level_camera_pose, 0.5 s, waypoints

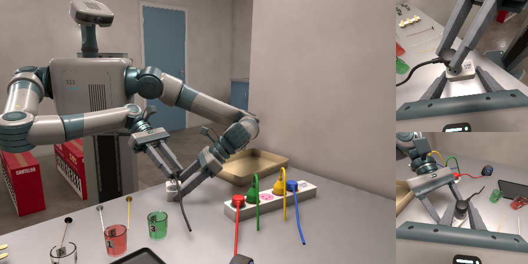R -73 346 832, 61 55 -57, -68 0 -73, 35. L -66 418 850, -74 67 -9, -11 1 99, 86. Camera 438, 0 26 97, 100 0 0
R482587458561555443432500427035 L483605462426567491489501599086

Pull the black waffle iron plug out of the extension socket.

R482583458561555443432500427001 L483603463426567492490501599076
